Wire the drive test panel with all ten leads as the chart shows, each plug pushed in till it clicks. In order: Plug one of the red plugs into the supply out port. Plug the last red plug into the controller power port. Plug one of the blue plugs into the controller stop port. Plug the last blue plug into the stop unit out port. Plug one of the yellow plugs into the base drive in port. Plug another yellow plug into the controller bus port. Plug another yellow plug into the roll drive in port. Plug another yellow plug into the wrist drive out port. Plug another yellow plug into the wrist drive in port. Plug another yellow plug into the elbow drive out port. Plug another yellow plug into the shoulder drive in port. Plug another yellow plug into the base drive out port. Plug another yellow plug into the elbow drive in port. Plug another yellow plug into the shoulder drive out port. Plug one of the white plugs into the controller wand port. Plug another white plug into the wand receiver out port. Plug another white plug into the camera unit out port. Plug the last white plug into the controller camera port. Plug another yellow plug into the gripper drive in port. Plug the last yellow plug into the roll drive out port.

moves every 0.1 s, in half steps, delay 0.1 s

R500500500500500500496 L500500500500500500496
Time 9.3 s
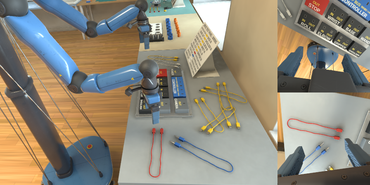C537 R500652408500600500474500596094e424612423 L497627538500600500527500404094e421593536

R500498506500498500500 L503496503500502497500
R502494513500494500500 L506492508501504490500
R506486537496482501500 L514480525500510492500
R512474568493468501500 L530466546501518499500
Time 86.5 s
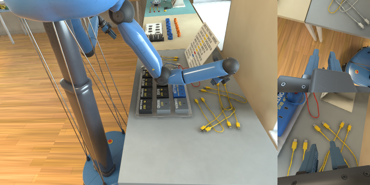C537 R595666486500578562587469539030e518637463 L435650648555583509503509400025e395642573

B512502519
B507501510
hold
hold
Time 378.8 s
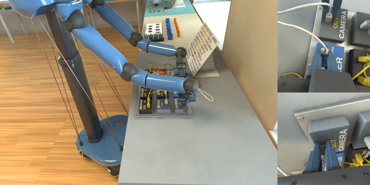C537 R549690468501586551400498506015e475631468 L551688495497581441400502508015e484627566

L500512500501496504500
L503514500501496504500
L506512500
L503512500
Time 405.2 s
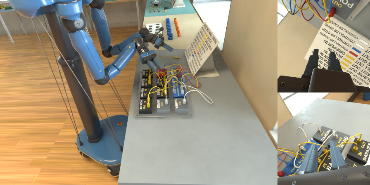C537 R515654506550550429418500442030e428657503 L546655572582550471508540591026e426658599

B499504500
B498510500
B497517501
B496524501
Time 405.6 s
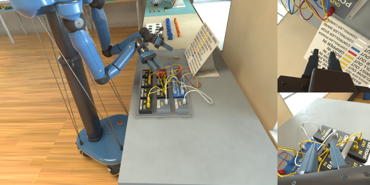C537 R514654509550550429418500442030e428657505 L546655575582550471508540591026e426658601

B494530501
B493535501
B493539501
B493543501
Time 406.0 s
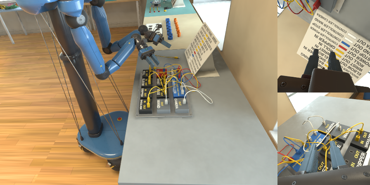C537 R513654526550550429419500442030e426657522 L544655593582550471507540591026e423658619

B492546501
B491549501
B490551501
L497498503 B490551501
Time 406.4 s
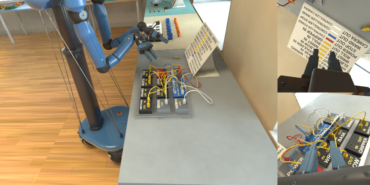C537 R511654546550550429419500442030e425657538 L542655612582550472507540591026e422658635

B490551502
B491551502
B491550501
B491547501
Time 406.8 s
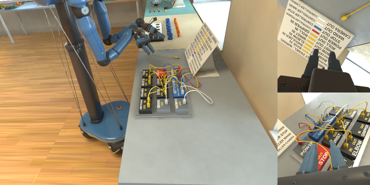C537 R508654569551550430419500441030e422657562 L539654636582550472507540591026e419658658

B492544501
B493540501
B494535501
B494530501
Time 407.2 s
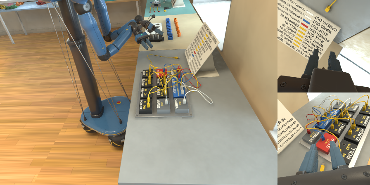C537 R506654589551550430419499441030e420657582 L536655656582550472507540591026e416658678

B495524501
B497518500
B498511500
B499505500
